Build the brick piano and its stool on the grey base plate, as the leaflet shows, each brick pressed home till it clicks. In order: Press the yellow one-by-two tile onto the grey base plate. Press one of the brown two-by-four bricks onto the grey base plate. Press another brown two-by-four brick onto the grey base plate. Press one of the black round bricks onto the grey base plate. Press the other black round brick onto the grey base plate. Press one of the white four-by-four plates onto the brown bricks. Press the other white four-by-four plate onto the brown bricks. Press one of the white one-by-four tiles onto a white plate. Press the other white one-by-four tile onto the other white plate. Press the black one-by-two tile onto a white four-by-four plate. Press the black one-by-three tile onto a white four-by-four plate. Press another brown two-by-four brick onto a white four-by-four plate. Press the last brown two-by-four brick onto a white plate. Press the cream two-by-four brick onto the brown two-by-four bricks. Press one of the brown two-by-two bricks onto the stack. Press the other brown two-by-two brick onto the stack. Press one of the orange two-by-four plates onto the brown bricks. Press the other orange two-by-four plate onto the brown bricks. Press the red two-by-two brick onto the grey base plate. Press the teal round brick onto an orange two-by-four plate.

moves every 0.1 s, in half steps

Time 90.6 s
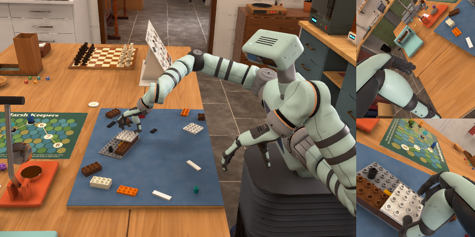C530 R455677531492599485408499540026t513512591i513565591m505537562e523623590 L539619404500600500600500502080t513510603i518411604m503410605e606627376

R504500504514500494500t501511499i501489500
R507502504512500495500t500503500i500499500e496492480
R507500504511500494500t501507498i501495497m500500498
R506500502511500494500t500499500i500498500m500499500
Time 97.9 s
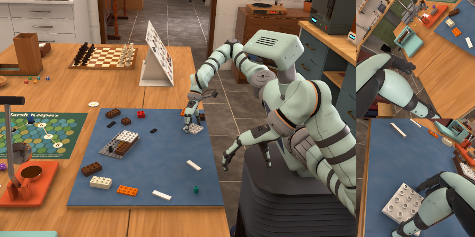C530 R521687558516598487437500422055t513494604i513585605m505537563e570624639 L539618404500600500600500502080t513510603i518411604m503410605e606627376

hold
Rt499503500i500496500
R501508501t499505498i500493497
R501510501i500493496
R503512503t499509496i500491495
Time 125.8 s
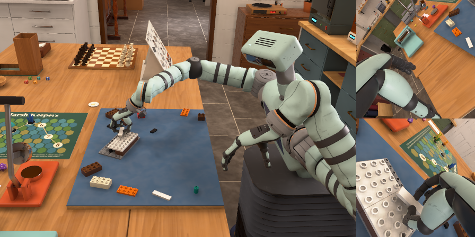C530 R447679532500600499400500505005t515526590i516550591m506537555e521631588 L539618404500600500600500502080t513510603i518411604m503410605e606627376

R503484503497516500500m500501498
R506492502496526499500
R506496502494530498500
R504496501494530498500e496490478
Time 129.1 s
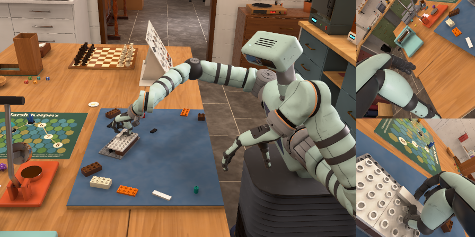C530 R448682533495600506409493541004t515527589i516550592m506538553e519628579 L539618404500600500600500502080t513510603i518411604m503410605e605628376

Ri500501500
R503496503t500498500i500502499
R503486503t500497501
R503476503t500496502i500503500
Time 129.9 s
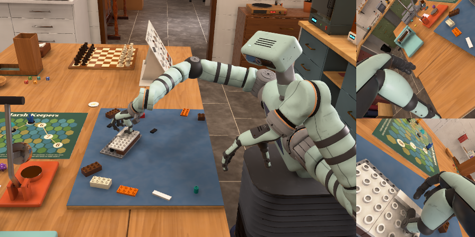C530 R448679533495600507409492541012t514521589i516554592m506538553e520627579 L539618404500600500600500502080t513510603i518411604m503410605e605628376

hold
Rt500501500i500502500m500499502
Rt500500502i499498500m500499510
R504498501496500496500t500506502i499495500
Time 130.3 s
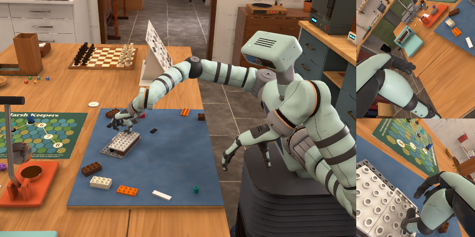C530 R448679533495600506409493541012t514521589i516555592m506537556e520627579 L539618404500600500600500502080t513510603i518411604m503410605e605628376

R504498501491500492500t500509501
R503498503491500495500t500504500i500495500
R503498503493500496500t500502500
R503500503
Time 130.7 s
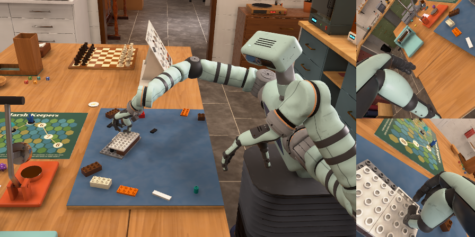C530 R448679533499600500409499541003t514527591i515549592m506537563e520627580 L539618404500600500600500502080t513510603i518411604m503410605e605628376

R501504501499500499500t500502500
R501508501t501503500
R503508503t501502498i501497498m500500499
R503508503t500501500i500499500
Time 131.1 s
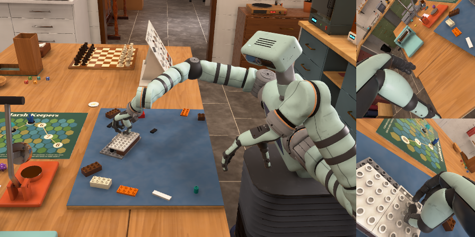C530 R448681532500600500409500541000t515530590i516548591m506537563e519628580 L539618404500600500600500502080t513510603i518411604m503410605e605628376

R503508503t500502499i500498499
R501510501t500504499i500496498m500500498
R500514503t500500502i500501501m500500501
hold
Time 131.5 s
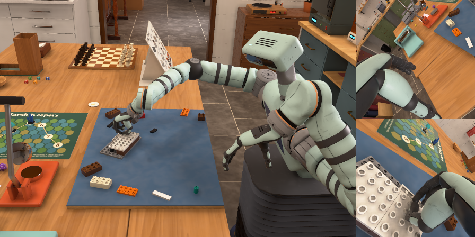C530 R449682532499600500409500541000t515533588i516546591m506537561e519629580 L540618404500600500600500502080t513510603i518411604m503410605e605628376

Ri499503501
R500506503t500497504
R500498503
R500492503t500496505
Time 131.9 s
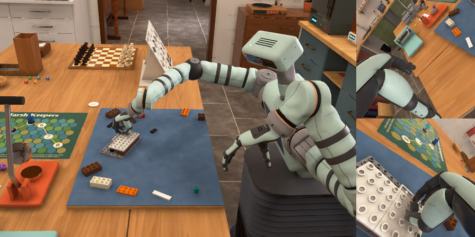C530 R449682532500600500409500541000t515532589i515549592m506537563e519629580 L539618404500600500600500502080t513510603i518411604m503410605e605628376

R502488504t500496505
R503480503
R504474501
R504480501t500501499
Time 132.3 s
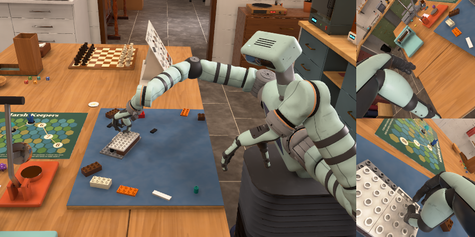C530 R448679533500600500409500541002t515529593i515549592m506537563e520627580 L539618404500600500600500502080t513510603i518411604m503410605e605628376

Rt500502497i500499500
hold
hold
R504494490498500496500
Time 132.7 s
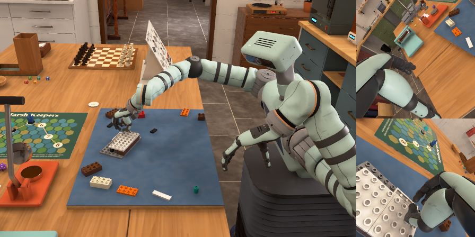C530 R448678533500600500409500541000t515531591i515548592m506537563e520627580 L539618404500600500600500502080t513510603i518411604m503410605e605628376

R506488476497498492500
R508484464495498488500
R508482458494496486500
R506482463494496489500
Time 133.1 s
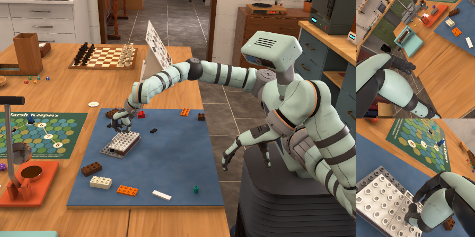C530 R450675525509600496408510539000t515531590i515548592m506537563e519626573 L539618404500600500600500502080t513510603i518411604m503410605e605628376

R507486471497498492500
R505492486
R503496497499500499500
hold
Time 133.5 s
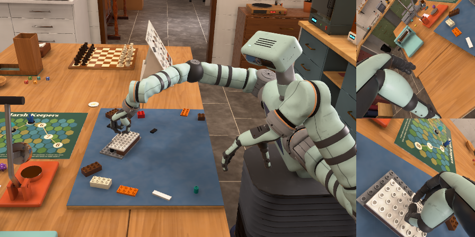C530 R450674521513599495409514538000t515531590i515548592m506537563e519626569 L539618404500600500600500502080t513510603i518411604m503410605e605628376

hold
Rt500499501i500502502
Rt500494506i498510509
Rt500481514i497525514
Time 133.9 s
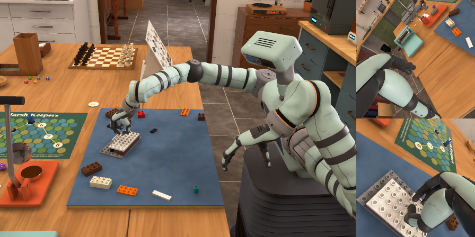C530 R450674520513599495409514538006t515527594i514554598m506537563e519626569 L539618404500600500600500502080t513510603i518411604m503410605e605628376

Rt501466513i498534510
Rt500468507i500529503
Rt498477500i501517498
hold
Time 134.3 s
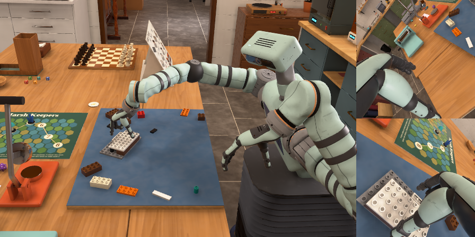C530 R450674521513599495409514538057t514493604i513588604m506537563e519626569 L539618404500600500600500502080t513510603i518411604m503410605e605628376

Rt498495498i500502499
Rt499498499
R503508503
R503528503
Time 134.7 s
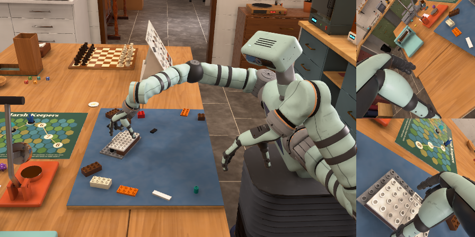C530 R450676521513599495409514538061t513490603i513589604m506537563e519627569 L539618404500600500600500502080t513510603i518411604m503410605e605628376

R504538501499500501500
R504532501
R505520507e500508500
R508506512
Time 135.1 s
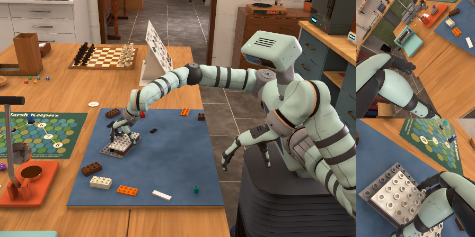C530 R451683521513599494409514538061t513490603i513589604m506537563e518630570 L539618404500600500600500502080t513510603i518411604m503410605e605627376

R509496516
R511498521
R510498519
R508496521
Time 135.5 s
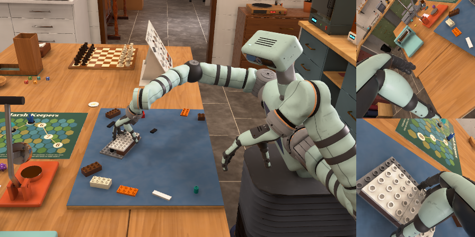C530 R452683525512599494409514538061t513490603i513589604m506537563e519629575 L539618404500600500600500502080t513510603i518411604m503410605e606627376

R510496519
R510496519
R510496519
R510496519
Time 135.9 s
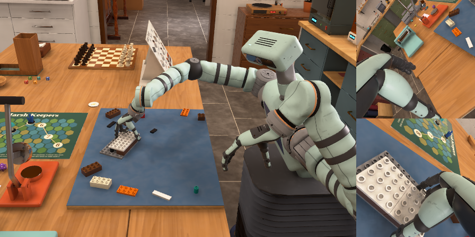C530 R454683528512599494409514538061t513490603i513589604m506537563e519628579 L539618404500600500600500502080t513510603i518411604m503410605e606627376

hold
R501498501
R500490494
R500474497
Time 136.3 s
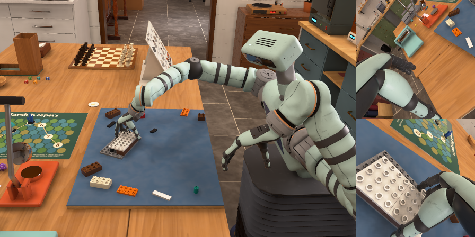C530 R454681529513599494409514538061t513490603i513589604m506537563e520628580 L539618404500600500600500502080t513510603i518411604m503410605e606627376

R503462500
R503460503
R503470503
hold
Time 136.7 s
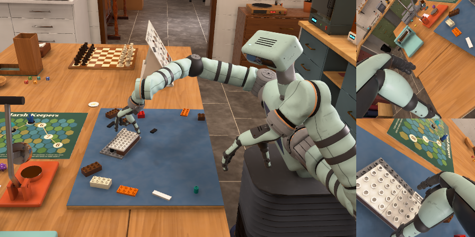C530 R454675529513599494409514538061t513490603i513589604m506537563e520625579 L539618404500600500600500502080t513510603i518411604m503410605e606627376

hold
R503496503
R503496503
hold
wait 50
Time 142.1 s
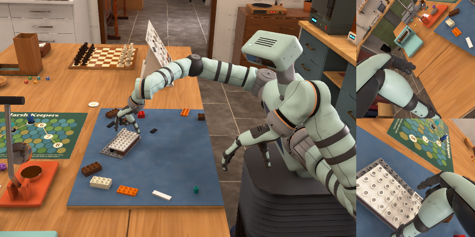C530 R454675529513599494409514538061t513490603i513589604m506537563e520625579 L539618404500600500600500502080t513510603i518411604m503410605e606627376

R498488517502498504500t500507502i500493502
R493480534502498507500t500513502i500487502
R490484547503498508500t500516501i500484501
R488492556505496510500i500488500
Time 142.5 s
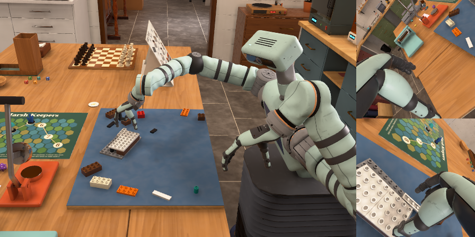C530 R452672535508600496408509537043t513501605i513577606m506537563e521624584 L539618404500600500600500502080t513510603i518411604m503410605e606627376

R488500559503496511500t500509500i500489500
R488506556503496511500t500511500i500488500
R490514544503496508500t500512500i500488500
R495520530503498505500t500510500i500495500
